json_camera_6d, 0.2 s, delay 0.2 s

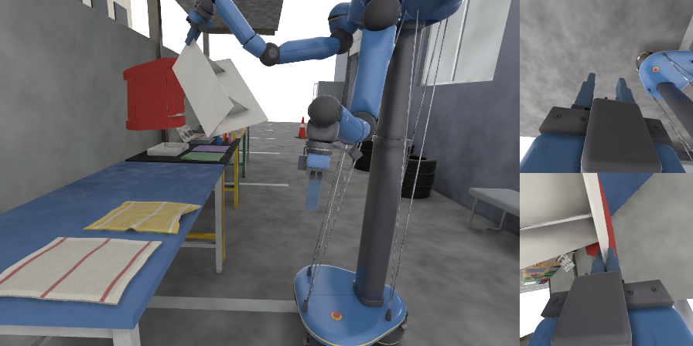R -306 -571 1208, -57 64 52, -64 5 -77, 7. L 131 72 693, -10 98 19, 21 -16 96, 40. Base. Camera 1232, 3 -97 -26
{"right": {"position": [-0.306, -0.571, 1.208], "rotation": [0.519, 0.767, -0.378, -0.638, 0.053, -0.768], "gripper": 0.007}, "left": {"position": [0.131, 0.072, 0.693], "rotation": [-0.973, -0.135, 0.189, 0.210, -0.163, 0.964], "gripper": 0.040}, "base": [0.000, 0.000, 0.000]}

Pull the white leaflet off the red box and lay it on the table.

{"right": {"position": [-0.305, -0.573, 1.207], "rotation": [-0.168, 0.540, -0.825, -0.812, -0.550, -0.195], "gripper": 0.001}, "left": {"position": [0.131, 0.072, 0.693], "rotation": [-0.973, -0.136, 0.189, 0.210, -0.163, 0.964], "gripper": 0.040}, "base": [0.000, 0.000, 0.000]}
